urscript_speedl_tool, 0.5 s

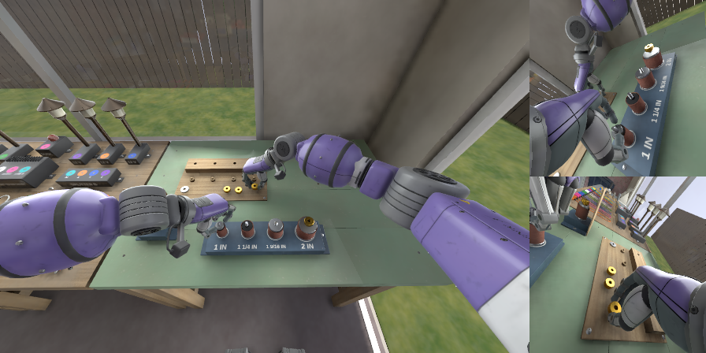R -35 495 404, 0 100 0, -94 0 34, 18, tips 16 31 124, 24 64 125, 7 63 125, -10 41 59. L -123 454 226, 0 100 0, -65 0 -76, 13, tips 17 -27 107, 18 -66 108, 6 -45 63, -10 -43 56. Base. Head 0 48. Camera 527, 0 74 67, 100 0 0

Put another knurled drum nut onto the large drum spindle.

speedl(in_tool([0.030, -0.026, -0.037, 0.00, 0.00, 0.03]), a=5) # right
rq_move(247) # right
set_thumb([0.000, 0.000, 0.000]) # right
set_index([0.000, 0.000, 0.000]) # right
set_middle([0.000, 0.000, 0.000]) # right
set_ring([0.000, 0.002, -0.004]) # right
speedl(in_tool([-0.023, -0.002, -0.060, 0.00, 0.00, -0.15]), a=5) # left
rq_move(194) # left
set_thumb([-0.002, 0.010, -0.002]) # left
set_index([-0.002, -0.011, -0.001]) # left
set_middle([0.000, 0.002, 0.020]) # left
set_ring([0.000, 0.007, 0.017]) # left
set_base([0.000, 0.000, 0.000])
set_head([0.00, 0.00])
